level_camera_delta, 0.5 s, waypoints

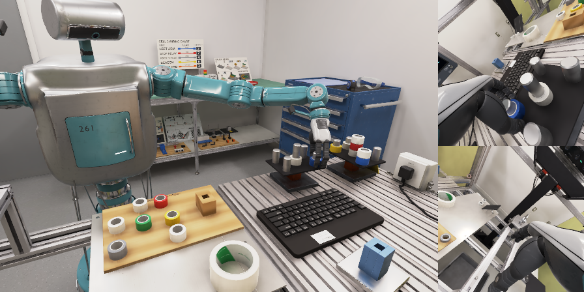R -436 113 399, 0 100 0, 43 0 -90, 96, tips 15 -12 123, 21 106 124, 4 106 125. L 324 362 755, 0 100 0, 1 0 100, 46, tips 14 -16 125, 24 -77 125, 6 -77 125. Camera 453, 0 38 92, 100 0 0

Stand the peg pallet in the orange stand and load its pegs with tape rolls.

R500500500 L497464498500500500502t501501500i500499500m500499500
